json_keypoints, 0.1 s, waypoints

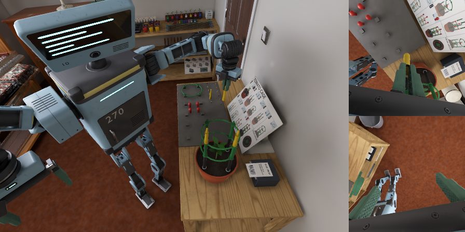R 374 -375 559, 3 0 -100, 0 -100 0, 110. L 364 440 387, -1 0 -100, 100 0 -1, 7. Base. Camera 730 -242 973, -53 45 -72, 71 70 -9
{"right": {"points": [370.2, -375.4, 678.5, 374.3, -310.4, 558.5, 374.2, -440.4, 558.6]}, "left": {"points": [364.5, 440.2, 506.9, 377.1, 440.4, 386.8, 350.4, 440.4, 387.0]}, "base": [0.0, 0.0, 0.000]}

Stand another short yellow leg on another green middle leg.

{"right": {"points": [371.4, -375.7, 678.4, 374.4, -310.6, 558.6, 374.4, -440.6, 558.4]}, "left": {"points": [398.4, 407.1, 526.9, 408.7, 406.6, 407.0, 388.7, 406.6, 406.9]}, "base": [0.4, -0.2, -0.001]}
